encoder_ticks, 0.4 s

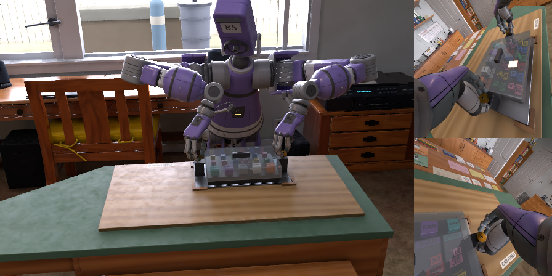R joints 150 46 -116 131 71 -96 127, 457 -196 945, 0 0 -100, 71 -71 0, 24, tips 13 25 124, 24 63 125, 6 64 125, -10 42 57. L joints 143 58 -109 128 81 -50 31, 453 103 944, -2 1 -100, -71 71 2, 24, tips 12 -28 124, 24 -67 125, 7 -68 126, -10 -41 57. Torso joints 351. Base. Camera 1840 -243 1633, -91 5 -41, 7 100 -2
3752,2574,729,3541,2860,954,3488,24,13,25,124,24,63,125,6,64,125,-10,42,57,3670,2703,813,3508,2966,1476,2399,24,12,-28,124,24,-67,125,7,-68,126,-10,-41,57,351,0,0,2048

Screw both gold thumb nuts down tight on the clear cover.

3732,2798,753,3599,2755,1247,2907,30,14,24,124,24,68,125,6,69,125,-10,41,65,3642,2571,860,3582,2748,1124,3114,31,14,-25,124,24,-70,126,6,-70,125,-10,-40,65,353,0,0,2048
